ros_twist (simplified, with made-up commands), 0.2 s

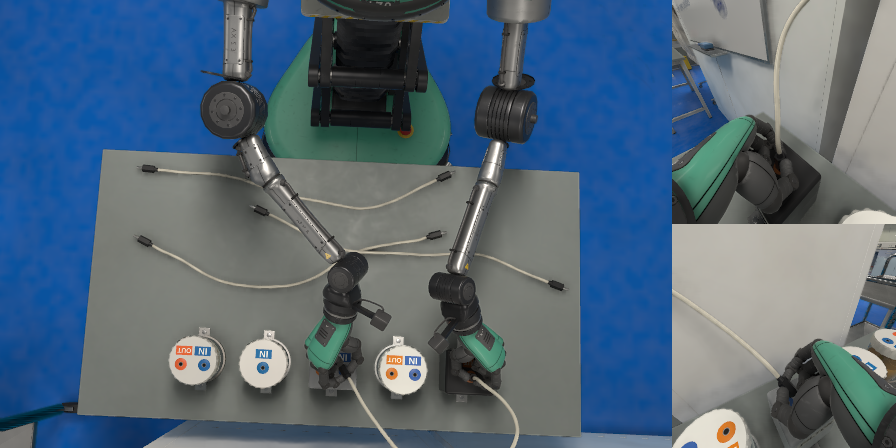R 746 -22 133, 50 39 -77, 69 -72 8, 1, tips 18 35 105, 18 57 109, 6 45 62, -10 44 56, -22 42 51. L 746 211 88, 56 -14 -82, -41 -91 -12, 0, tips 22 -37 103, 19 -59 108, 6 -45 63, -10 -43 56, -22 -42 51. Base. Camera 676 -68 1474, -15 1 -99, -5 100 2

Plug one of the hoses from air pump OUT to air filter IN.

right_twist: {linear: {x: 0.000, y: 0.000, z: 0.000}, angular: {x: 0.00, y: 0.00, z: 0.00}}
right_gripper: {position: 0.000}
right_thumb: {thumb_x: 0.000, thumb_y: 0.000, thumb_z: 0.000}
right_index: {index_x: 0.005, index_y: -0.004, index_z: -0.005}
right_middle: {middle_x: 0.000, middle_y: 0.000, middle_z: 0.000}
right_ring: {ring_x: 0.000, ring_y: 0.000, ring_z: 0.000}
right_little: {little_x: 0.000, little_y: 0.000, little_z: 0.000}
left_twist: {linear: {x: 0.001, y: 0.001, z: 0.042}, angular: {x: 0.00, y: 0.00, z: 0.00}}
left_gripper: {position: 0.000}
left_thumb: {thumb_x: 0.005, thumb_y: 0.056, thumb_z: 0.035}
left_index: {index_x: -0.012, index_y: -0.064, index_z: 0.051}
left_middle: {middle_x: 0.000, middle_y: 0.000, middle_z: 0.000}
left_ring: {ring_x: 0.000, ring_y: 0.000, ring_z: 0.000}
left_little: {little_x: 0.000, little_y: 0.000, little_z: 0.000}
cmd_vel: {linear: {x: 0.000, y: 0.000}, angular: {z: 0.00}}
